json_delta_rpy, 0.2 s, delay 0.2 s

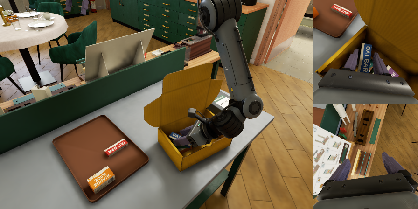R 571 -23 369, 20 46 -86, 95 -30 6, 94. L -36 533 64, 65 -28 -71, -39 -92 0, 45. Base. Camera -7 1041 628, 10 -77 -63, -99 -13 0

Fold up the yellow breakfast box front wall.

{"left": {"position": {"x": -5.6, "y": 5.2, "z": 22.1}, "rotation": {"roll": 0.5, "pitch": 1.6, "yaw": 5.0}}}
